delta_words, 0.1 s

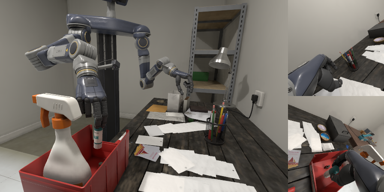R -133 177 410, 0 100 0, 48 0 -88, 17, tips 15 28 125, 24 60 125, 7 60 125, -10 42 56, -22 42 51. L 231 146 769, 17 91 -37, -77 36 52, 21, tips 15 -22 125, 15 -72 126, 6 -44 74, -10 -40 66, -22 -39 59. Camera 338, 0 22 97, 100 -2 0

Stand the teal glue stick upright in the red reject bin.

R down 40 near 1 tipaway 0 close 14t502518495i498491497m499492497r500502499l501499500 L right 0 close 1t500500500i500500500m500500499r500500500l500500499
